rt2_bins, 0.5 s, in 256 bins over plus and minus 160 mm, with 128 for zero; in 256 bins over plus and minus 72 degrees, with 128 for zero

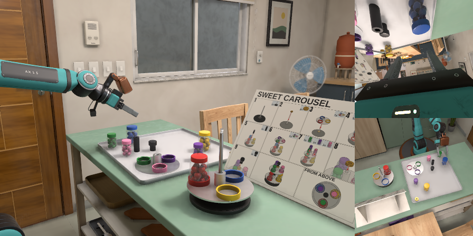R 564 149 151, 81 8 -57, -11 99 -1, 66. Camera 328 -1010 400, 34 91 -23, 94 -35 0

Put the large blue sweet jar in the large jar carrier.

0 128 140 115 128 128 131 103
